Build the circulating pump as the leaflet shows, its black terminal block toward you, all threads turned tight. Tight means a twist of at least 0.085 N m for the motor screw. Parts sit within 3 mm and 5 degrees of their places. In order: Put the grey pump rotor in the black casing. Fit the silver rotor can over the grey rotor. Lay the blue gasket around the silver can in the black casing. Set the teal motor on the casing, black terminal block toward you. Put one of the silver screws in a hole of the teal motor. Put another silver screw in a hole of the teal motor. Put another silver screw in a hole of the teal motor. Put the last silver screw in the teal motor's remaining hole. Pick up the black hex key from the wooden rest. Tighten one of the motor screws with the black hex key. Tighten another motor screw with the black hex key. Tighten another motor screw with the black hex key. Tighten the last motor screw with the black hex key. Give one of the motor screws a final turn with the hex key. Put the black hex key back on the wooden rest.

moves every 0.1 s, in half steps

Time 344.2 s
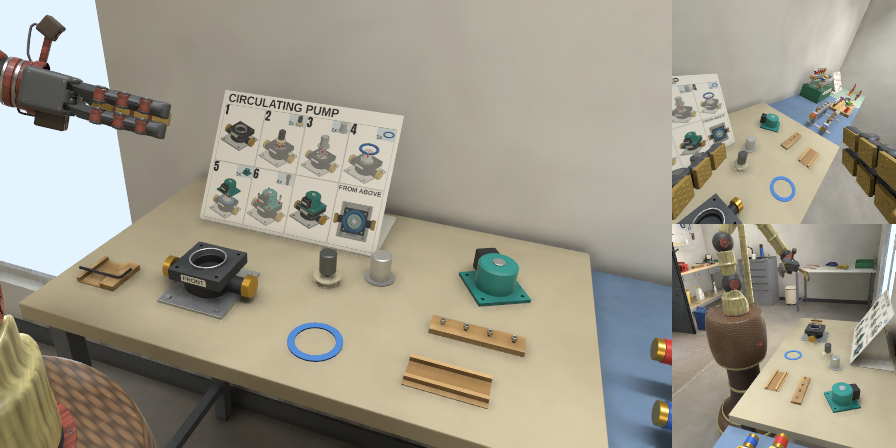C529 R444563431595528517525470408132e406465356

R501496496
B500496500
B501486500
R501498496 B503471500
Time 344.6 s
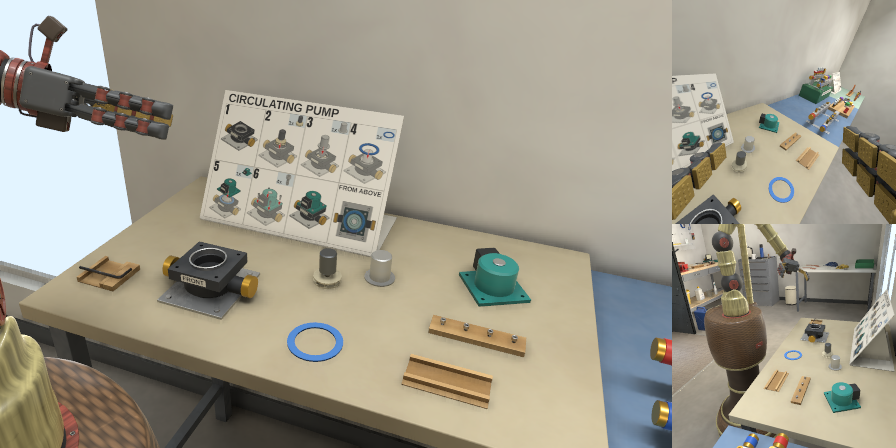C529 R446563430595528517525469408132e408465354

B504457500
B505446500
B505438500
B506434500
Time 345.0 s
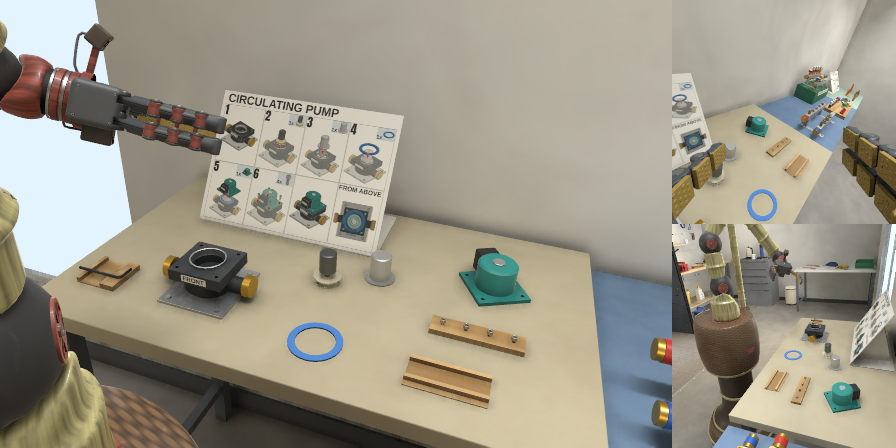C529 R464563420595528517525470408132e426465344

B506435500
B506441500
B504449500
B503460500
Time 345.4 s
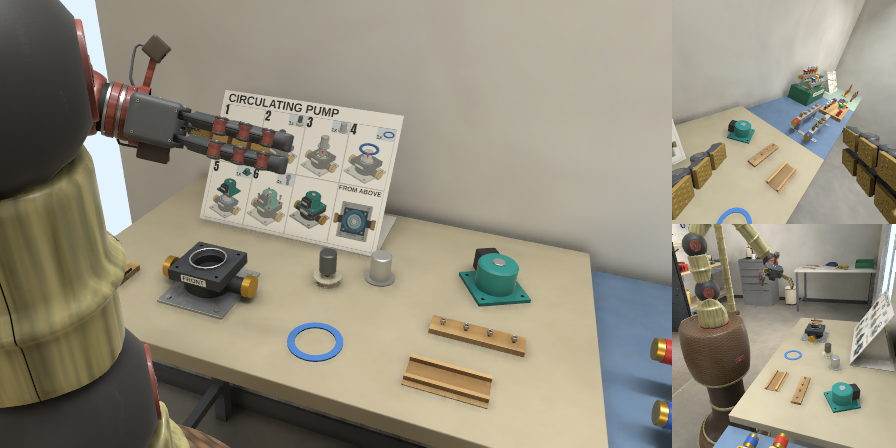C529 R486563407594528517525470408132e446465333

B502474500
hold
hold
hold
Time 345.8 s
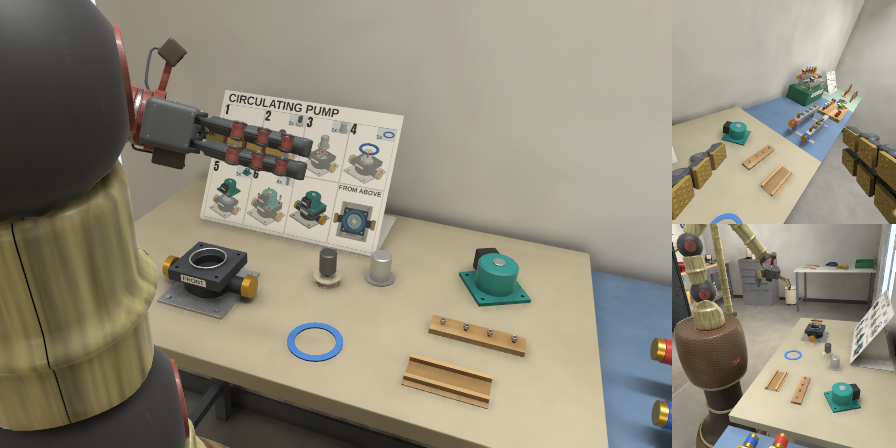C529 R489563405594528517525470408132e452465329

hold
hold
hold
hold
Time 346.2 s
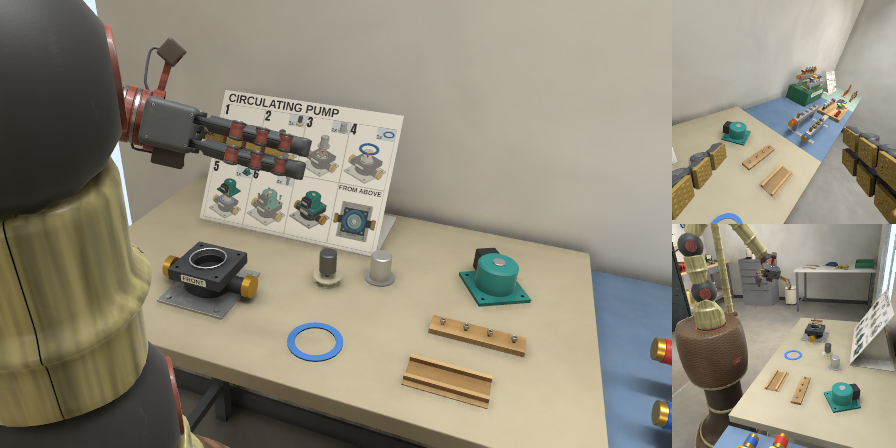C529 R490563404595528517525470408132e452465329

hold
R498498500500500500460
R501508506502498502460
R502520516503496504460
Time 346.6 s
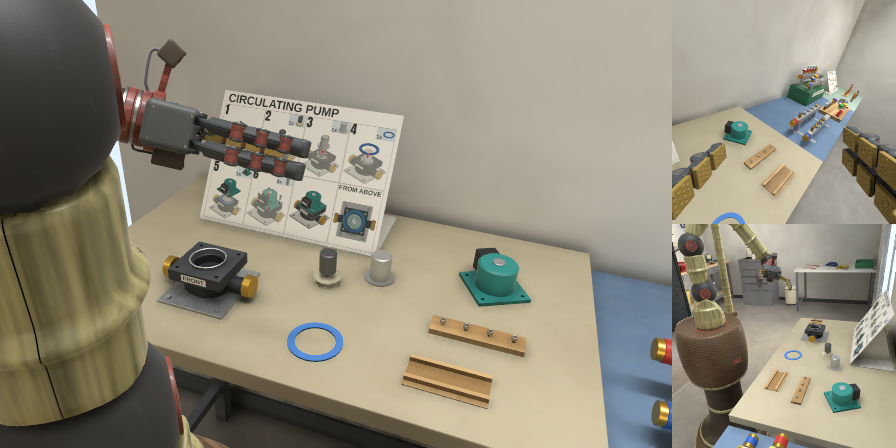C529 R490565406594528518526471408131e452465329

R501542534505492507500
R499560555506490511460
R500580571508486515460
R499592581509482519466
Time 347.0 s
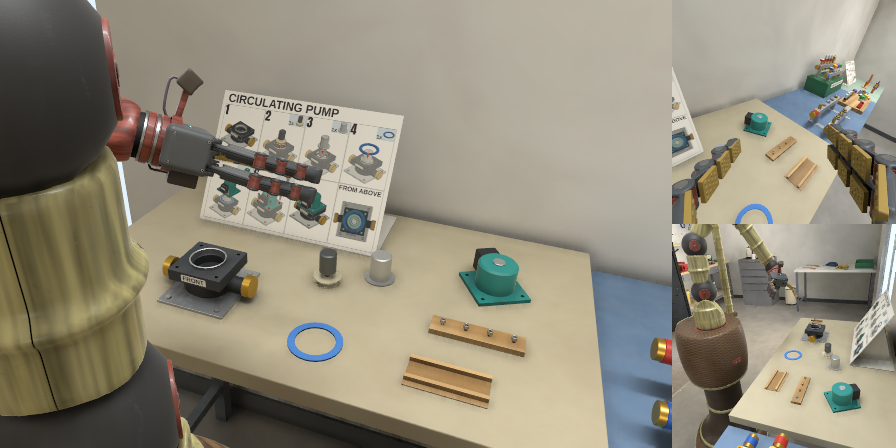C529 R490576416591534524533476409105e449469339

R499596583509480519500
R499596583507480519500
R499596583507480521500
R497598585507478521500
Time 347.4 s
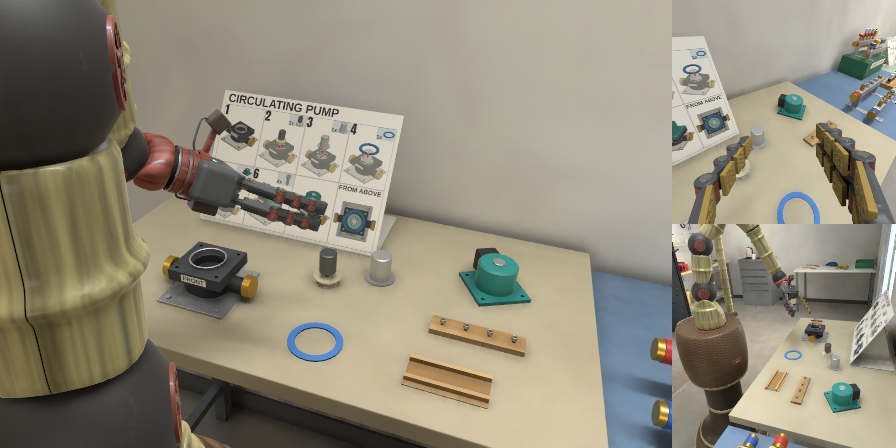C529 R490596433582543537547485413080e447476354

R497598585507478521500
R497596583505478522500
R498586577503480520500
R499572565502482518500
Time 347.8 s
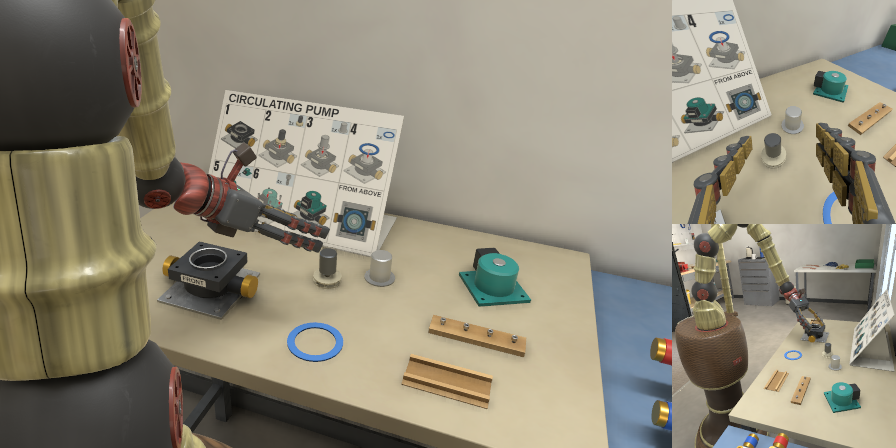C529 R489618452569554549560496420080e449486368

R498552547502486514500
R498532529503490510500
R498512512
hold
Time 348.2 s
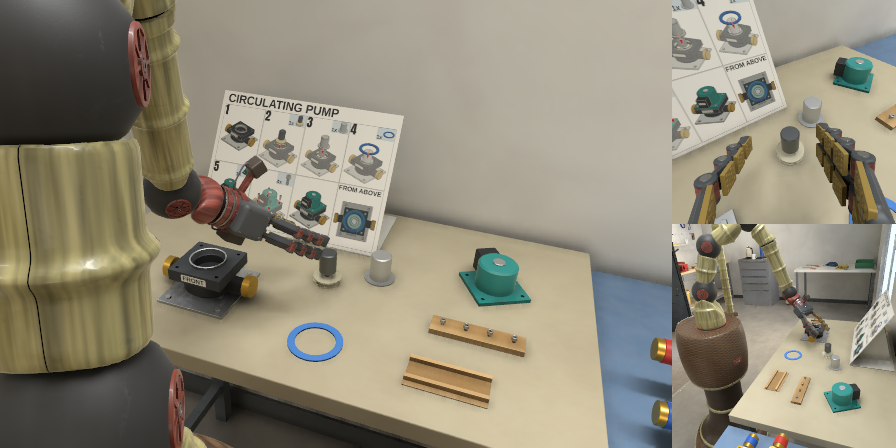C529 R489624457563556553564500423080e451491374

hold
R501498496
hold
R504500497500500500480
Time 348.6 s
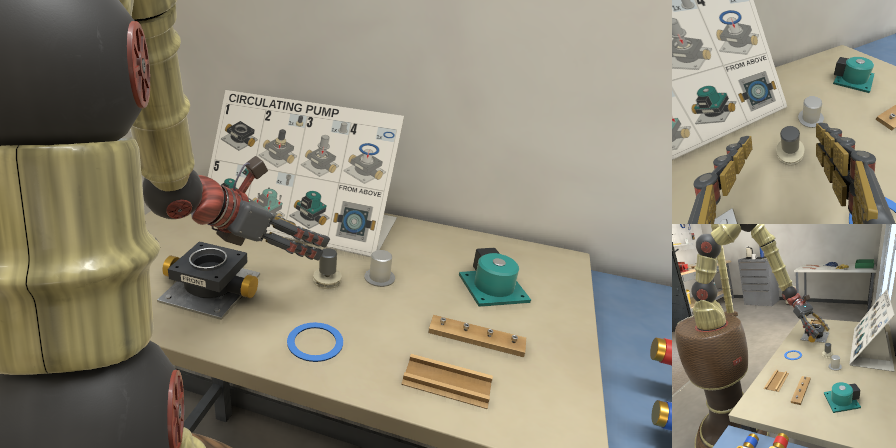C529 R489625457563557553565500424080e451491374

R506504499
R512512498
R516520502
R523528505
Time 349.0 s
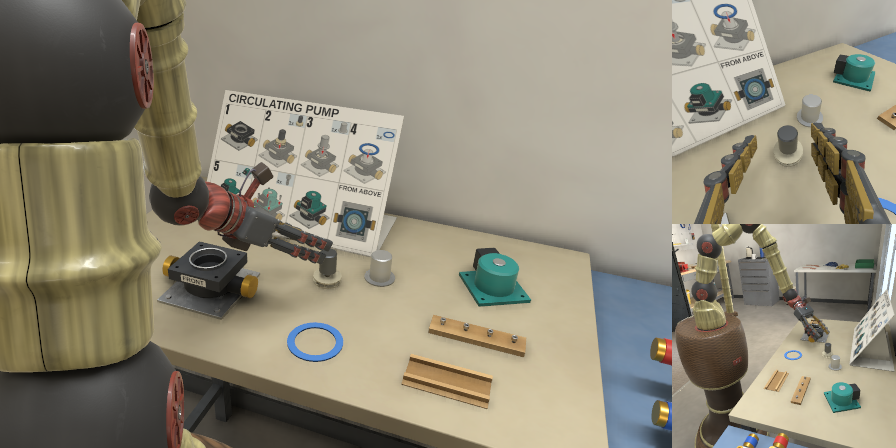C529 R492628458563557553564500424064e452493376

R528532510500498500500
R530534512
R528532514
R524528513
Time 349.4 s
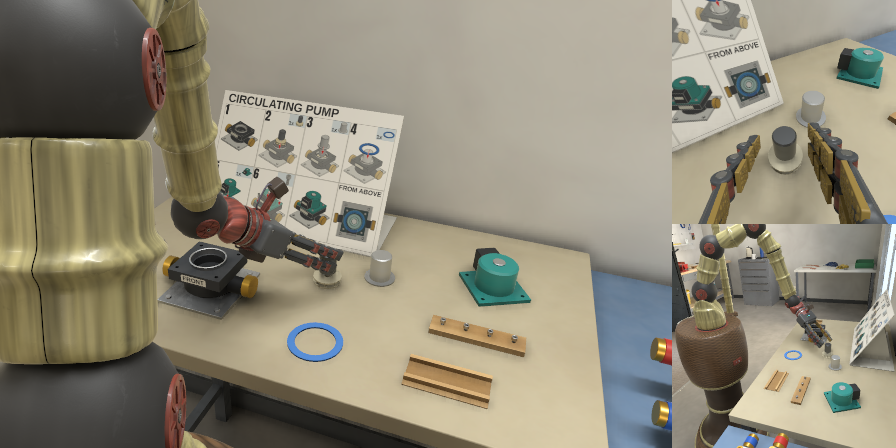C529 R497636461563557553565500424060e456499381

R518520512
R511512509
R507506505
hold
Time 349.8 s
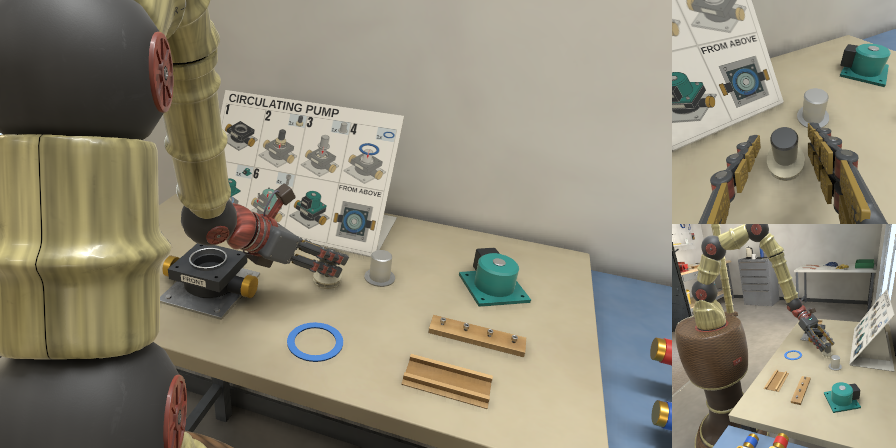C529 R500639463563557553565500424060e457502385

R502496498
R501496496
hold
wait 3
R501494496
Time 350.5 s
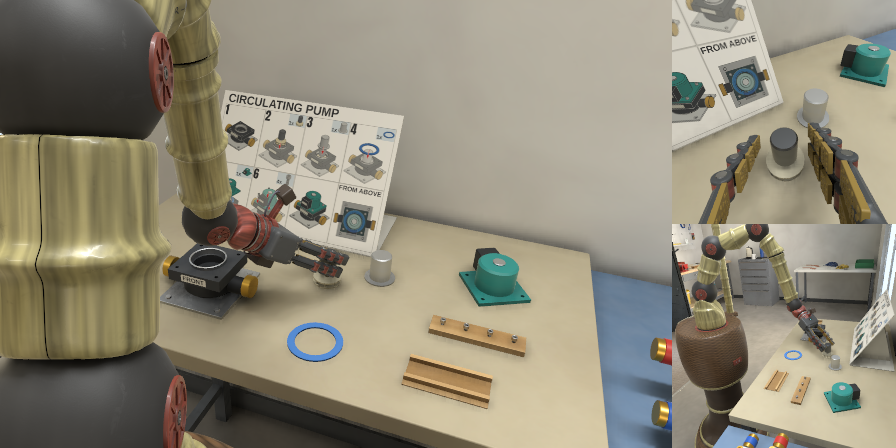C529 R500639463562557554565500424060e457502385

R501492496
hold
hold
hold
R499496496500500500460
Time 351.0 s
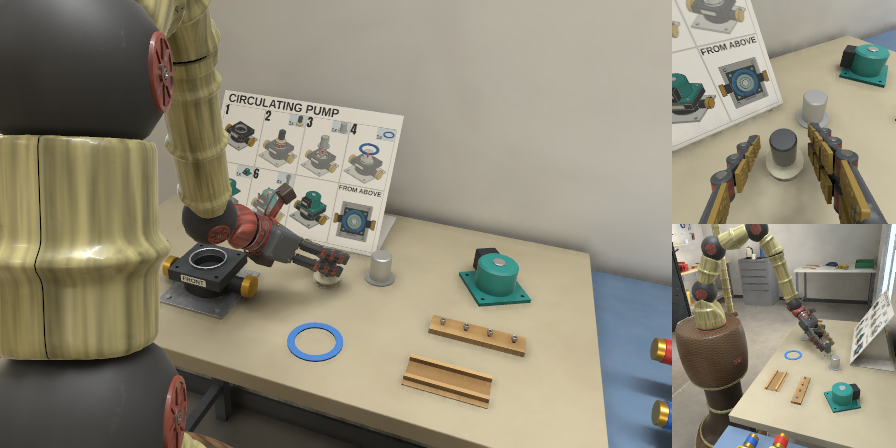C529 R500638463562557554565500424060e458502384

R499496496500500500460
R499496496500500500460
hold
R502496498500500500460
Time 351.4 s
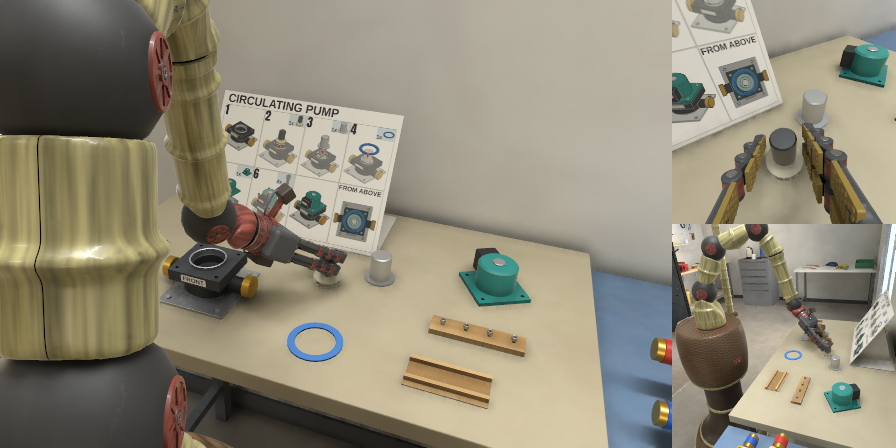C529 R500638463562557553565500424042e457502384

R502496498500500500460
R502496498502500500463
hold
hold
